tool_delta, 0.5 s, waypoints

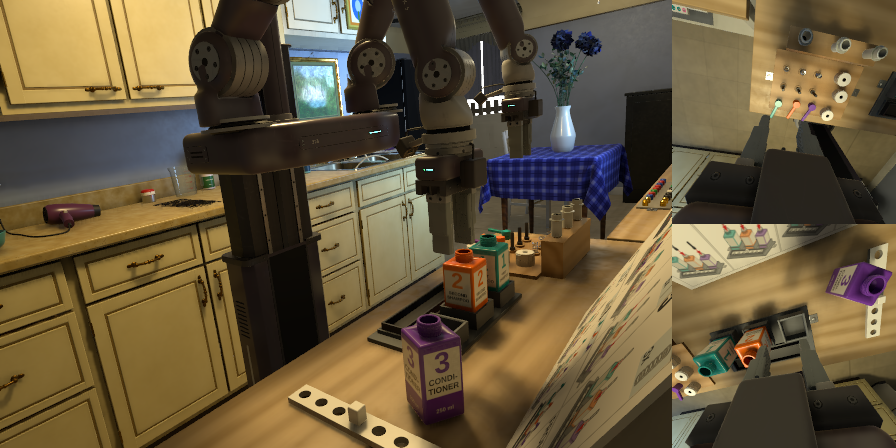R 147 182 594, 0 100 1, -74 1 -67, 43. L 421 119 1031, 0 100 -1, -67 -1 -74, 40. Base. Camera 347, -3 23 97, 99 11 0

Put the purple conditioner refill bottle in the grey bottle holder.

R556640515499499489500 L500500500 B500500500
